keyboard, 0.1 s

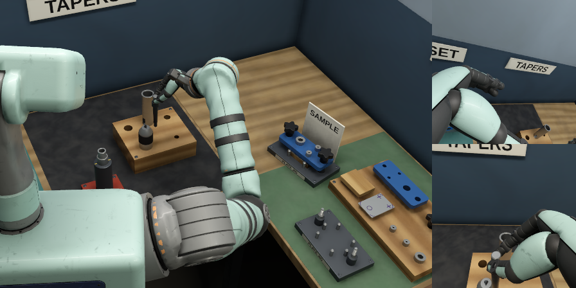R -73 834 1047, -65 76 -5, -8 0 100, 1, tips 12 29 104, 13 48 105, 5 38 53. L -416 591 890, 85 40 33, 45 -23 -86, 81, tips 13 10 103, 18 -89 104, 3 -89 105. Camera 1900, 5 68 73, 100 -8 0

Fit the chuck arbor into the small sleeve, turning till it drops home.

R> a10 r4 s10 q6 x1
